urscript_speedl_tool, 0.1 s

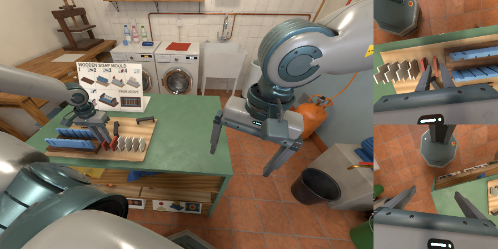R 138 319 194, 0 100 0, -88 0 47, 128. L -401 525 426, 0 100 0, -100 0 7, 28. Camera 1437, 0 70 71, 100 0 0

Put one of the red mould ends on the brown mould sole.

speedl(in_tool([0.000, 0.000, 0.000, 0.00, 0.00, 0.00]), a=5) # right
rq_move(0) # right
speedl(in_tool([0.002, 0.004, 0.009, 0.00, 0.00, 0.00]), a=5) # left
rq_move(199) # left
